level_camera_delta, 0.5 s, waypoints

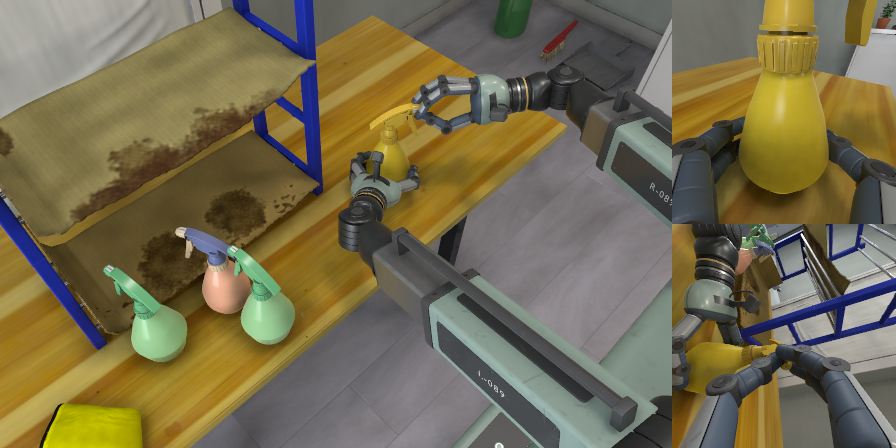R 141 683 788, -99 12 -6, -14 -95 27, 0, tips 0 -10 145, 12 -1 143, -12 12 147. L 89 831 793, 28 34 90, 96 0 -29, 74, tips 0 48 145, 12 -44 146, -12 -43 146. Camera 874, -1 79 62, 100 2 0

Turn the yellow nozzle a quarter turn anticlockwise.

R500499500500500501518t500487500i500517502m500512500 L500500500500500500485t500487499i500509499m500509499
